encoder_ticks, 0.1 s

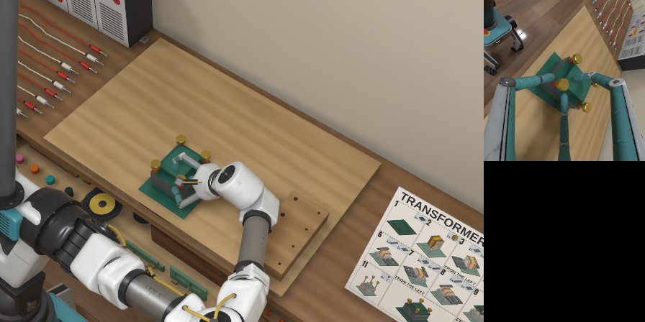R joints 42 112 -30 131 -35 52 173, 421 -189 930, 17 67 -72, 93 14 35, 44, tips 0 -28 199, 24 14 199, -24 14 199. Torso joints 162. Base. Camera -334 -824 2343, 51 31 -80, 60 -80 6
2525,3327,1710,3534,1651,2635,4018,44,0,-28,199,24,14,199,-24,14,199,162,0,0,2048

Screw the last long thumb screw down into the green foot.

2399,3416,1841,3539,1676,2618,4031,44,0,-28,199,24,14,199,-25,14,199,162,0,0,2048
